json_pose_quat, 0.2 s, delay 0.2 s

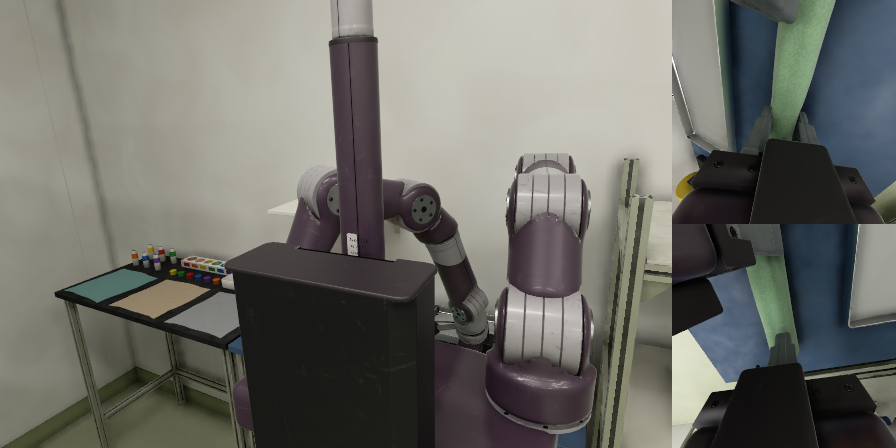R 458 -135 878, 1 0 -100, 100 -1 1, 0. L 447 -21 846, 41 0 -91, -91 0 -41, 35. Base. Camera -503 -240 1480, 82 51 -27, 51 -86 -6
{"right": {"position": [0.458, -0.135, 0.878], "rotation": [0.002, 0.709, 0.705, 0.003], "gripper": 0.000}, "left": {"position": [0.447, -0.021, 0.846], "rotation": [0.148, -0.691, 0.692, -0.148], "gripper": 0.035}, "base": [0.000, 0.000, 0.000]}

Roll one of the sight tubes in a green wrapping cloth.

{"right": {"position": [0.460, -0.135, 0.879]}, "left": {"position": [0.453, -0.022, 0.847], "rotation": [0.083, -0.702, 0.703, -0.080], "gripper": 0.031}}
